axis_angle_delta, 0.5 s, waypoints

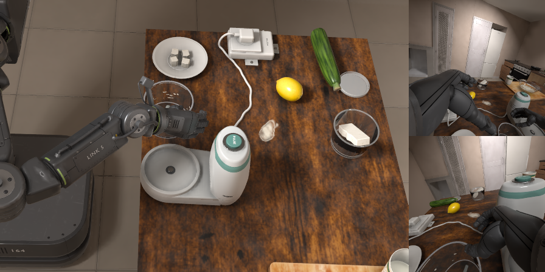R 522 -220 113, 26 72 -64, 94 -34 0, 38, tips 13 14 104, 18 65 105, 3 65 105, -10 65 102, -23 67 92. L 468 42 324, 13 -81 -57, -99 -5 -15, 81, tips 13 10 103, 18 -89 104, 3 -89 105, -11 -90 102, -24 -88 86. Camera 425 -1051 1232, 9 56 -82, 100 -3 9

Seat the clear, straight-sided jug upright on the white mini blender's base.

right position: 0.0 1.8 -2.5; gripper: 3.1; thumb: 0.1 0.8 -0.1; index: 0.0 -0.4 0.0; middle: 0.0 -0.4 -0.1; ring: 0.0 -0.7 0.0; little: 0.0 -0.7 0.0
left position: 0.0 0.0 0.0; rotation: -0.44 -0.90 0.01 0.1
